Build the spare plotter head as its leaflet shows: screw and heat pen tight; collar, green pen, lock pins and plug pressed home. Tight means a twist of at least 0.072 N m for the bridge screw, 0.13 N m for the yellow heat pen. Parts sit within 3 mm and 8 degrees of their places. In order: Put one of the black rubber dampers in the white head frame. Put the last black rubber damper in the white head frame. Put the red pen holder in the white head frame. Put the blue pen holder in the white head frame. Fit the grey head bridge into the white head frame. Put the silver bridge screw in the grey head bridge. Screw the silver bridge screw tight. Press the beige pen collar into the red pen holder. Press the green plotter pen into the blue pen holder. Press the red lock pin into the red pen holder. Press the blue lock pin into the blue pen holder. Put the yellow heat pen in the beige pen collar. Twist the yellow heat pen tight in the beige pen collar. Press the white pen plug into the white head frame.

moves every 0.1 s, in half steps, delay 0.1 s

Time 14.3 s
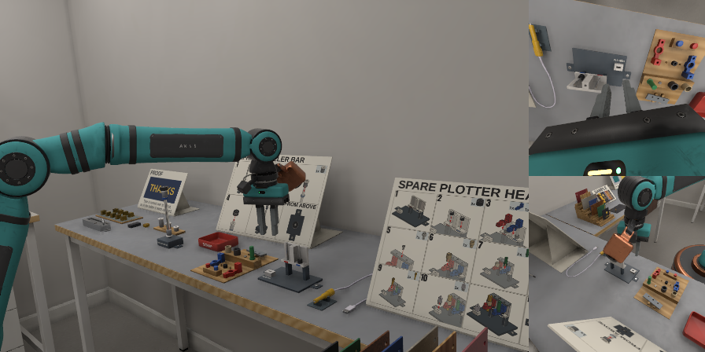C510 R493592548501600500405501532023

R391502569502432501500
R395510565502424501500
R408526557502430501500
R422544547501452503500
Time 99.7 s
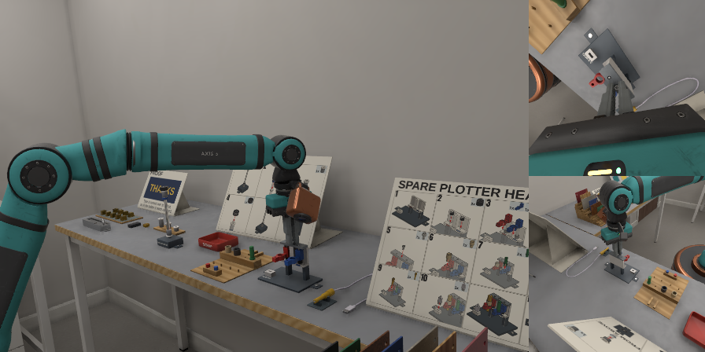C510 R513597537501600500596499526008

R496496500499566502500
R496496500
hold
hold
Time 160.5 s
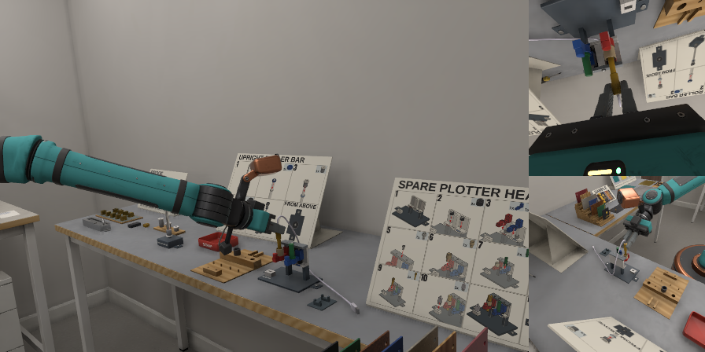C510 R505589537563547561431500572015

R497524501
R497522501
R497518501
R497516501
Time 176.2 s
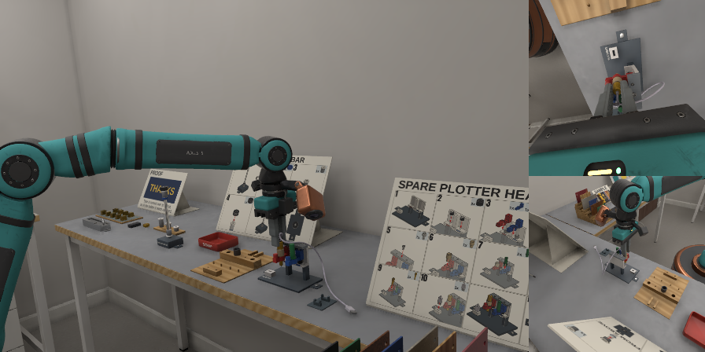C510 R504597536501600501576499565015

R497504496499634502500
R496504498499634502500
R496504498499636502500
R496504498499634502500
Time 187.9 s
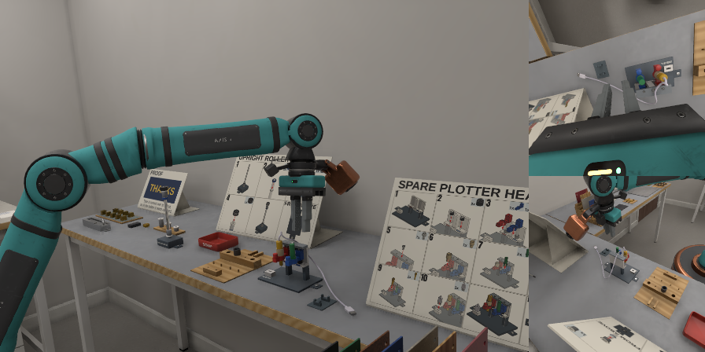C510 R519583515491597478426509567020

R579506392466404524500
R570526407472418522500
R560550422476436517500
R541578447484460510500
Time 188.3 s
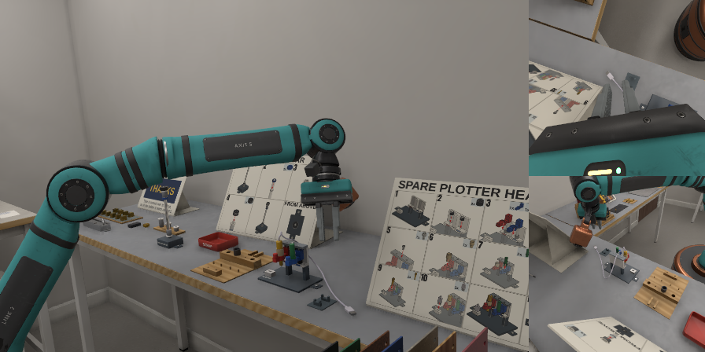C510 R533585496496590456402504517020

R524596469
R508596488
R502588496
R498574499
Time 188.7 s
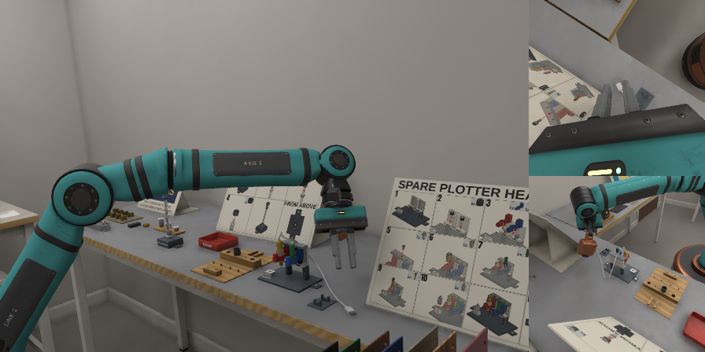C510 R538599489500587450400500500020

R497560501
R497544501
R497532501
R497518501
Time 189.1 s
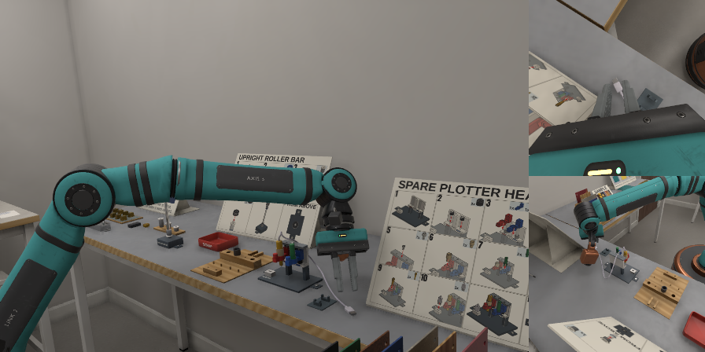C510 R539611488500587450400500500020

R497510501
hold
R497502501
hold
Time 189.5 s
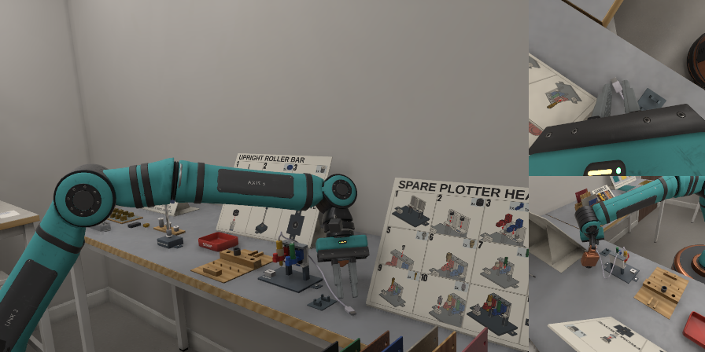C510 R539614489500587450400500500020

hold
hold
R497506501500500500507
R497514501
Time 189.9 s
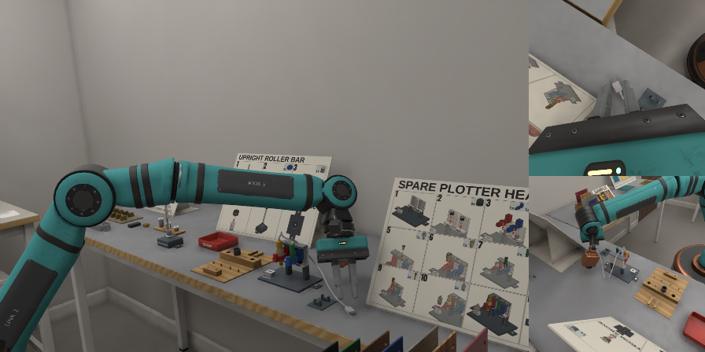C510 R539615489500587450400500500020

R497522501
R497524501
R497522501
R497518501
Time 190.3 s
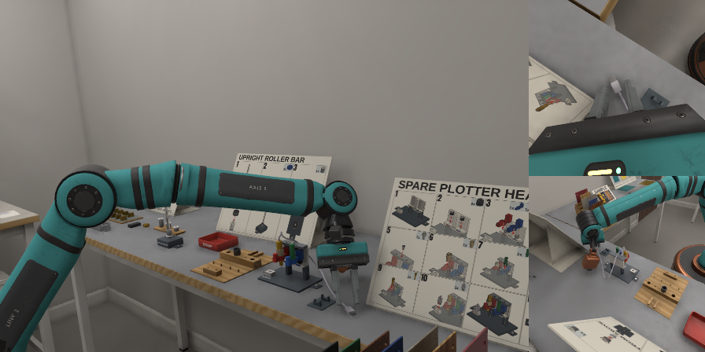C510 R538619489500587450400500500027

R499512502
R497508501
hold
hold
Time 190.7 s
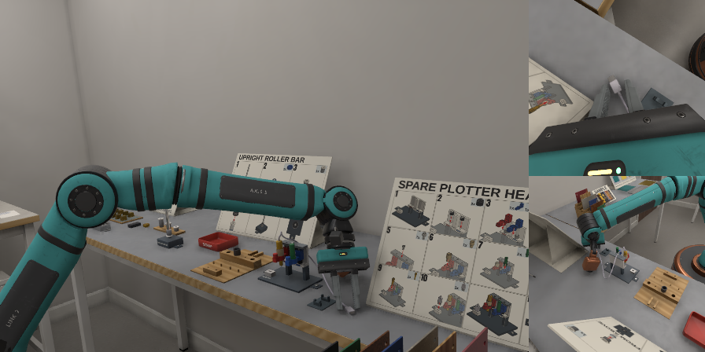C510 R539621489500587450400500500027

R498498499500500500473
R498496499
hold
hold
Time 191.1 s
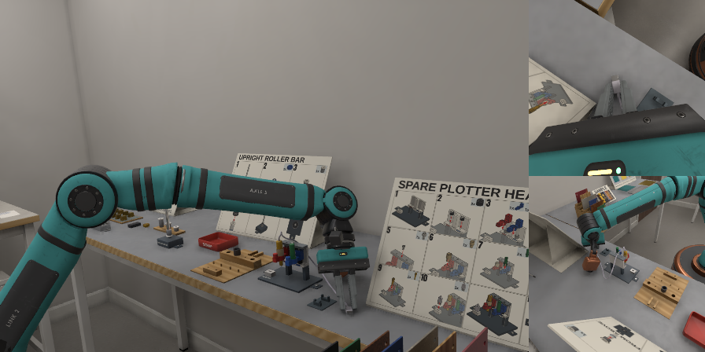C510 R539621489500587450400500500014

hold
R499474502505500494500
R499450506512500490500
R493416514518500482500
R484400523524502478500
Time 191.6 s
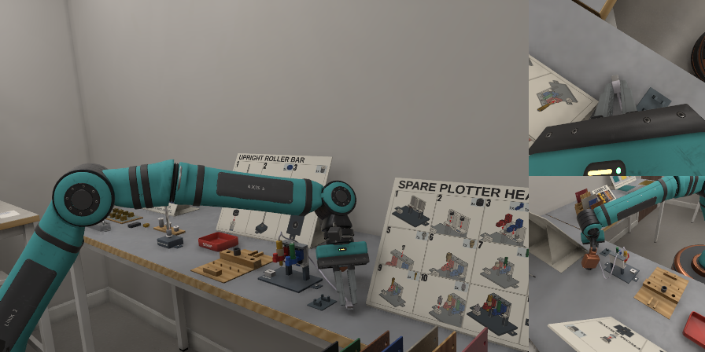C510 R539617489503588453400503500014

R480412528530508479500
R479436530536516484500
R478460532540520491500
R474466536542522491500
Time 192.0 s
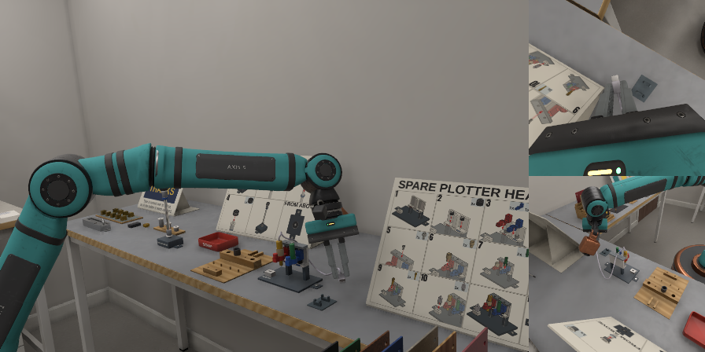C510 R536603493511594469401514507014

R468464542542522491500
R464460542542524491500
R465460545541524493500
R465460545541522493500
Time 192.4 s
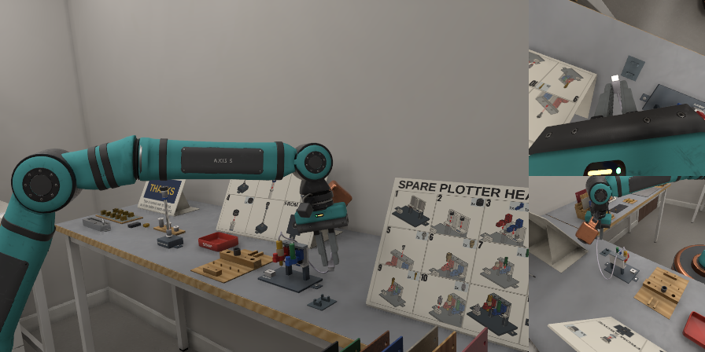C510 R531598500513599491404515524014

R464458547541522493500
R465458545542522491500
R465458545542522491500
R465462545542522491500
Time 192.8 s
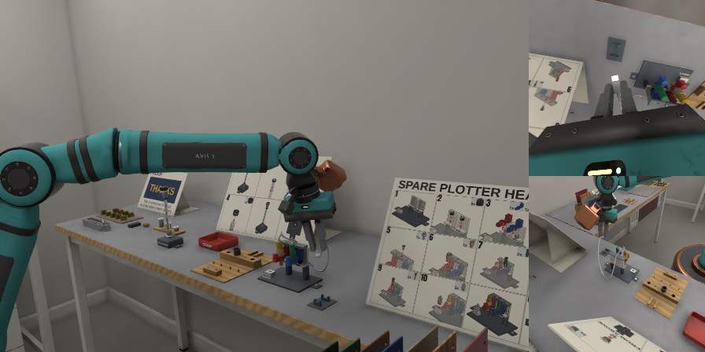C510 R526591508518597513409511540014

R465464545542522491500
R465466545542522491500
R460468550541520489500
R456468554538518485500
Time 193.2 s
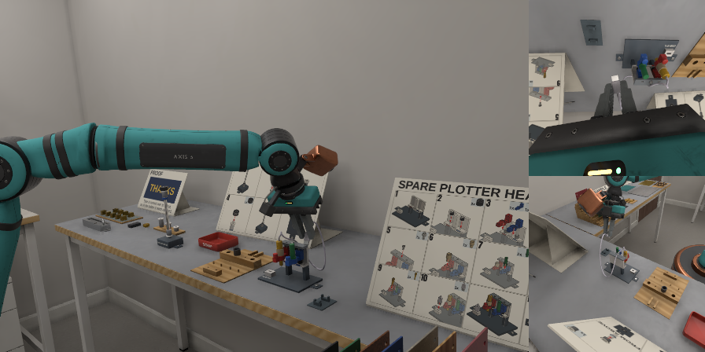C510 R520585516526591534416504554014

R447470563536516480500
R439472571535516475500
R434478577535516473500
R432484576535514470500
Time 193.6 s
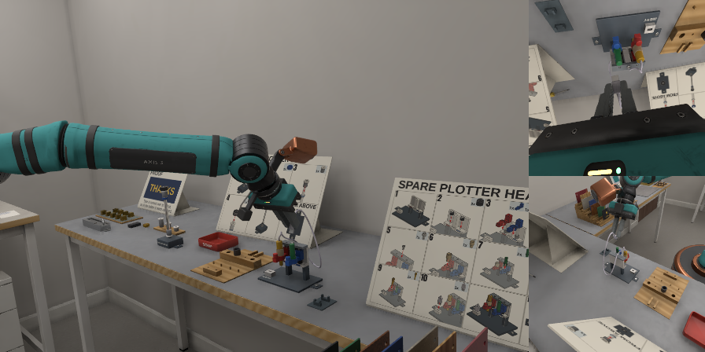C510 R511581527540578549422501562014

R436492573535514470500
R441502567534514472500
R447526559529512476500
R455554547522510482500
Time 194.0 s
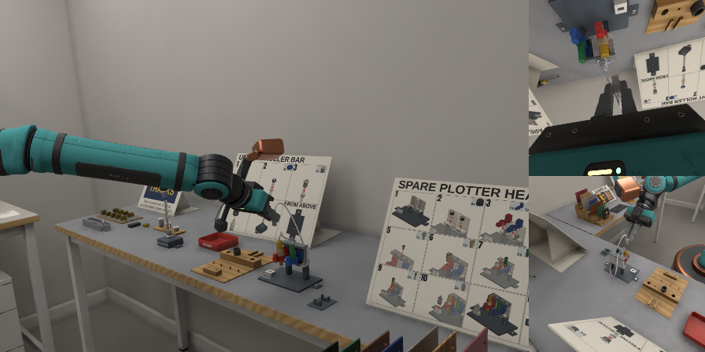C510 R501580539557558558428501569014

R468582529
R482598514
R494598504
R497592501
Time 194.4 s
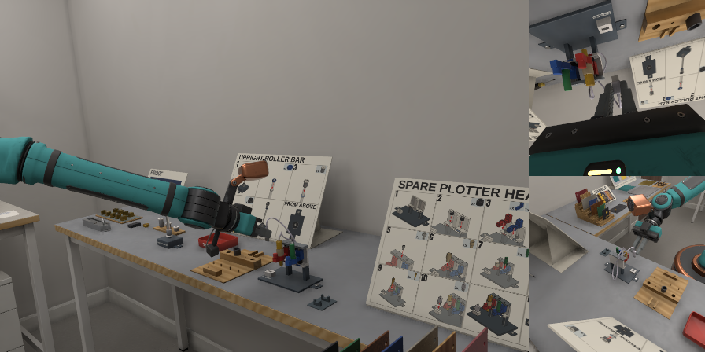C510 R496594544562550560430500572014

R497576501
R496562500
R498546499
R498534499
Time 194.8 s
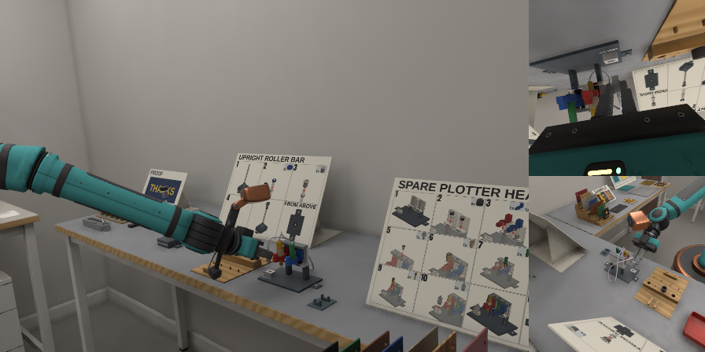C510 R496607544562550560430500571014

R498520499
R497510501
R497504501
hold
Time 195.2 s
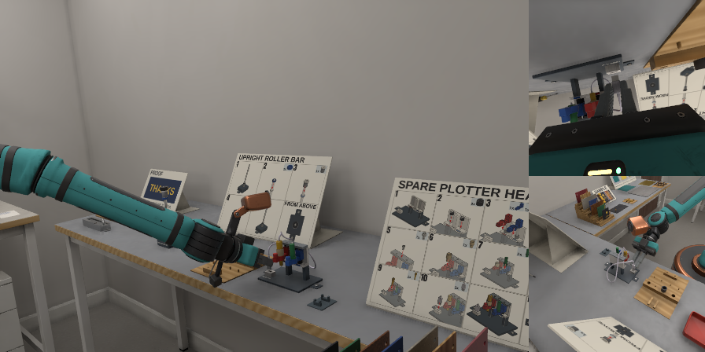C510 R496611544562550560430500571014

hold
R498498499
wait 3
R500500500
R500504500501500498500
R500506500
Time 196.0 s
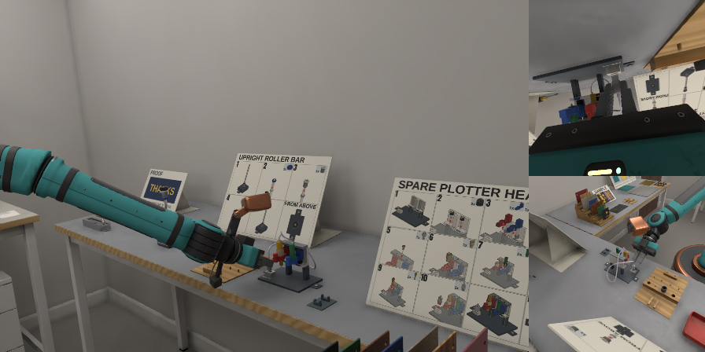C510 R496612544562550560430500571014

R498506499
R498506499
R498508499
hold
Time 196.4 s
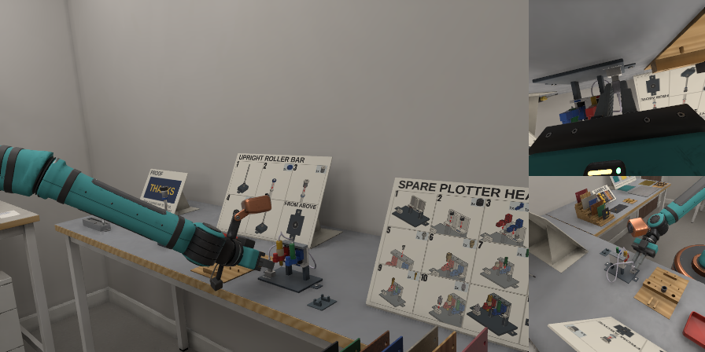C510 R497613544562549561430500571014

hold
hold
R498506499
R497510501
R497514501
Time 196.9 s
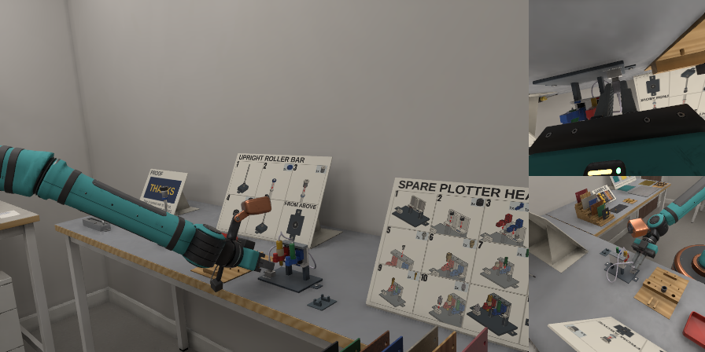C510 R497614544562549561430500571014

R497516501
R498518499
R498514499
R498514499
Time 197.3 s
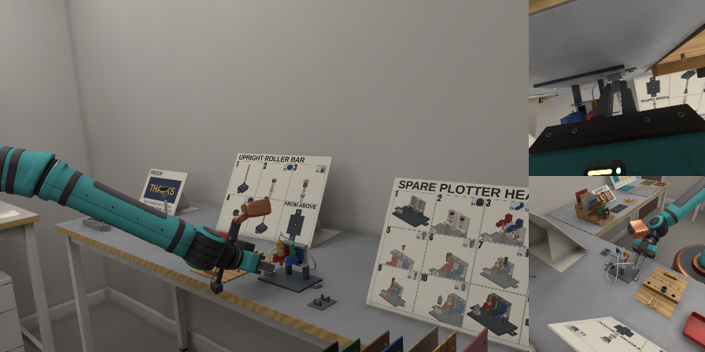C510 R497615544563548561430500571014

hold
hold
R498510499
R498506499
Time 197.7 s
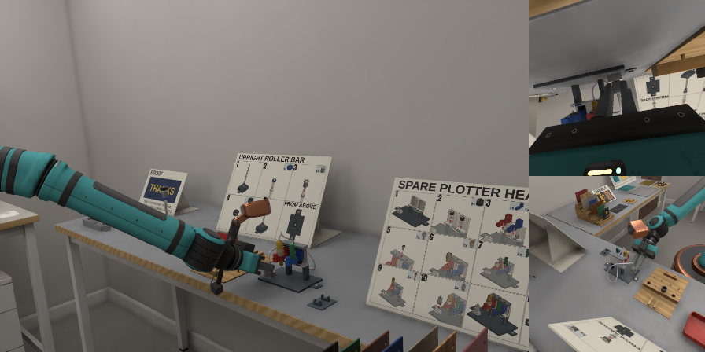C510 R497615544563548561430500571014

R498502499
R498498499
R498496499
R498494499
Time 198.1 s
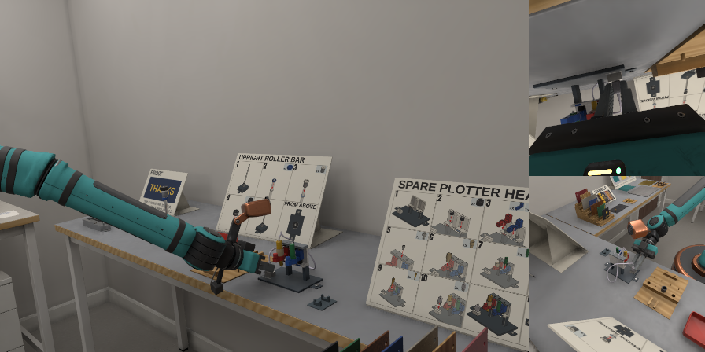C510 R497615544562549561430500571014

hold
hold
hold
R498498499
R498500499
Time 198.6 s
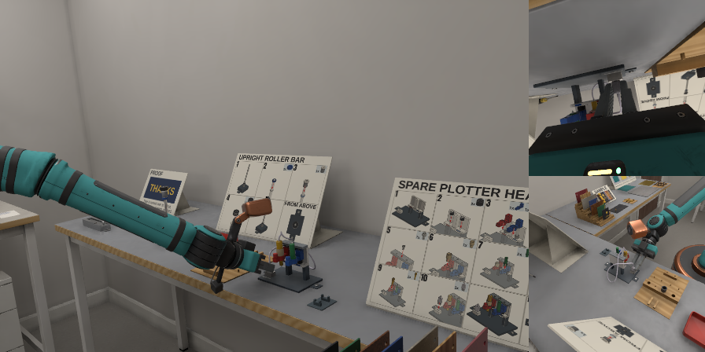C510 R497615544562550561430500571014

hold
R498498499
hold
hold
R498498499498500499515
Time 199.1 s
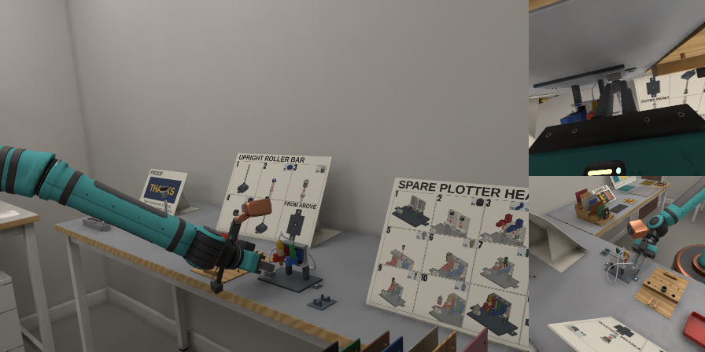C510 R497615544562549561430500571014

R498498499498500499512
hold
hold
R496496500
R488490492
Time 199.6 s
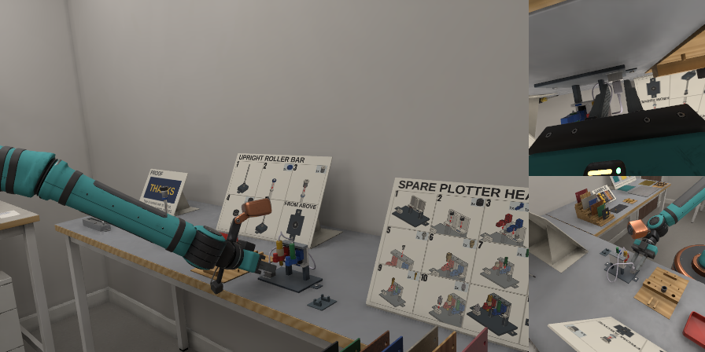C510 R497615544562550560430501571026

R480480481
R469466467499500502500
R465452458497500505500
R468438456490500511500
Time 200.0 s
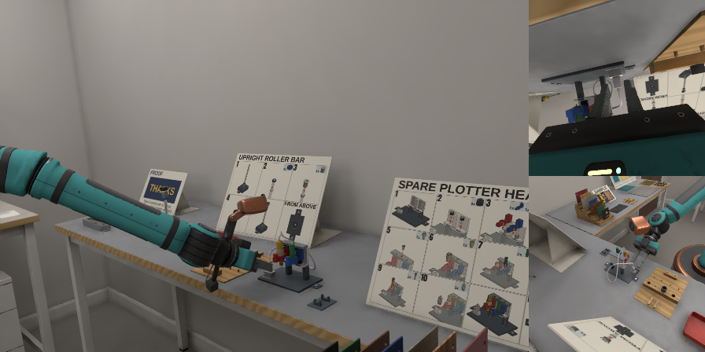C510 R493611540562551560430501571026

R476428457486500515500
R484424459483500516500
R488428461483500516500
R488436465484500515500
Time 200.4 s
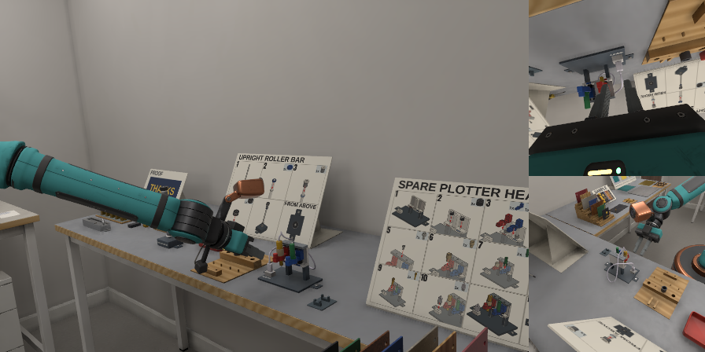C510 R490600533557559556430500571026

R490444471487500514500
R492452476488502510500
R494460481492502507500
R494470486493500505500
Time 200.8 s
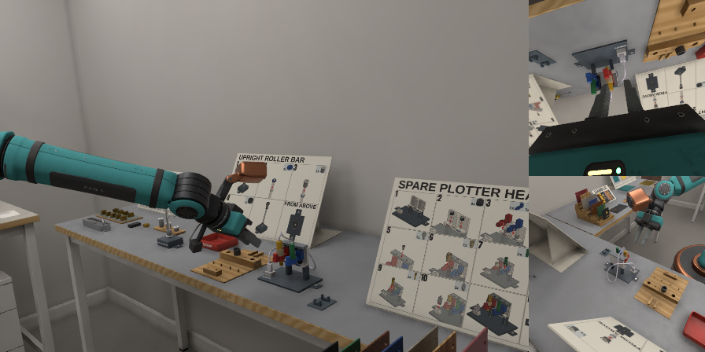C510 R488591528553568551430500571026

R495480491
R496488494
R497492496499500502500
hold
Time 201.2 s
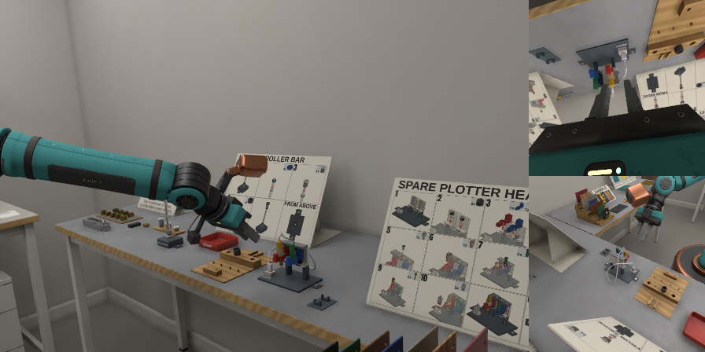C510 R488588527551570550430500571026

hold
hold
R504498500496500505500
R511498501488500510500
R522500500482500518500
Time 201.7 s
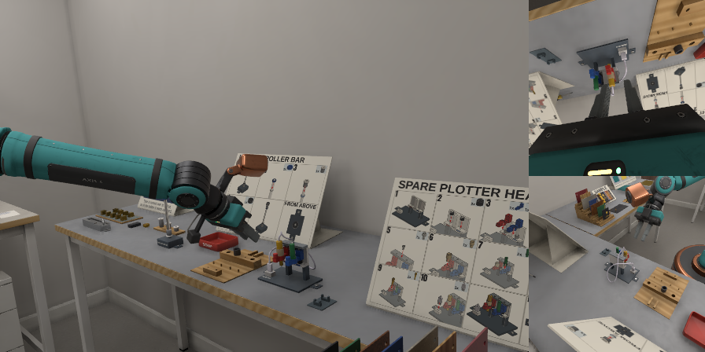C510 R488588527550571549430500571026

R528500498475500524500
R533500496473500529500
R535500497470500530500
R536500495470500530500
